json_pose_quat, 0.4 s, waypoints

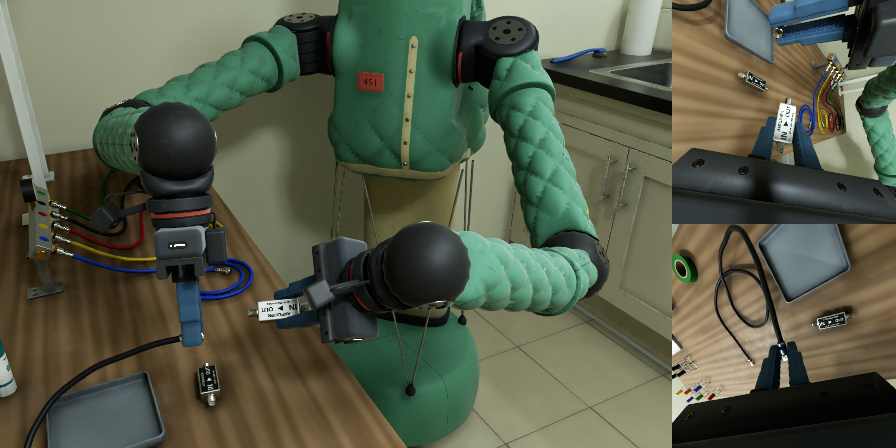R 1014 4 135, 30 16 -94, -82 -46 -34, 12. L 916 75 117, -15 -83 -54, -64 -33 70, 24. Camera 1457 335 534, -84 -30 -45, -33 94 -1
{"right": {"position": [1.014, 0.004, 0.135], "rotation": [0.145, -0.848, 0.501, -0.089], "gripper": 0.012}, "left": {"position": [0.916, 0.075, 0.117], "rotation": [0.470, 0.811, -0.334, 0.101], "gripper": 0.024}}

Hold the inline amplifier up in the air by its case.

{"right": {"position": [0.992, 0.009, 0.133], "rotation": [0.306, -0.797, 0.487, -0.186], "gripper": 0.000}, "left": {"position": [0.930, 0.107, 0.129], "rotation": [0.608, 0.760, -0.228, -0.024], "gripper": 0.000}}
